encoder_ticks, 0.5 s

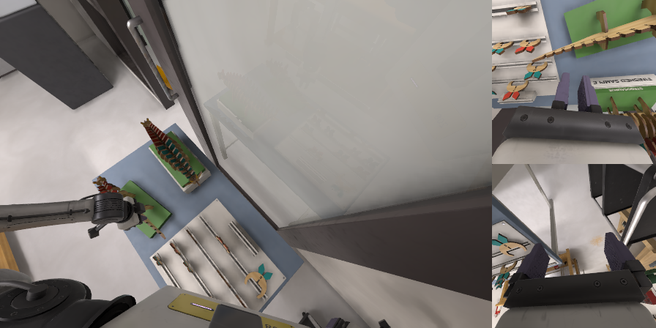R joints -66 21 19 133 -149 87 -139, -23 -370 184, -30 7 -95, -62 -77 14, 94. L joints 20 90 -79 133 43 -54 11, 181 416 235, -4 3 -100, 75 66 -1, 18. Torso joints 683. Camera 215 13 921, 36 9 -93, 24 -97 0
1293,2281,2259,3559,357,3041,461,94,2271,3078,1153,3563,2539,1439,2174,18,683

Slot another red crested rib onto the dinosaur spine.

1293,2282,2259,3559,358,3041,461,94,2281,2858,1070,3643,2383,1196,2184,18,683
